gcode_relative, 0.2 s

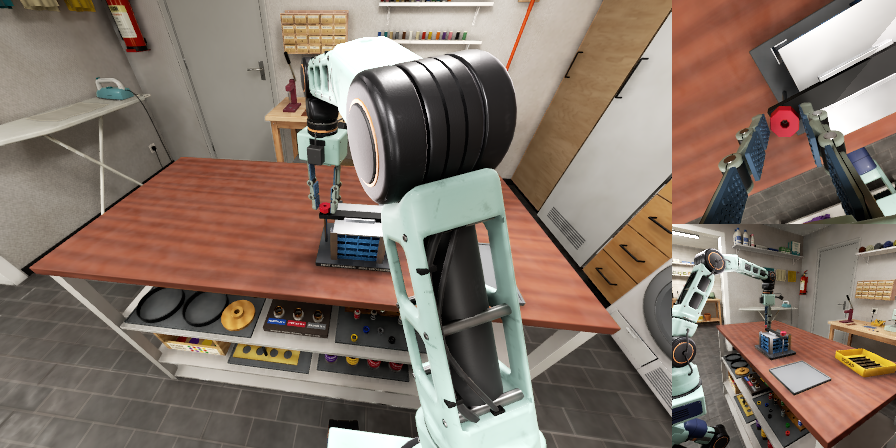R 521 228 155, 0 0 -100, -24 -97 0, 37. Base. Head 6 40. Camera 4 144 521, 76 8 -64, 11 -99 0

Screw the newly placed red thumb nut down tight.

G91 G1 X0.1 Y0.3 Z0.1 A-0.2 B-0.1 C21.1 S19.8
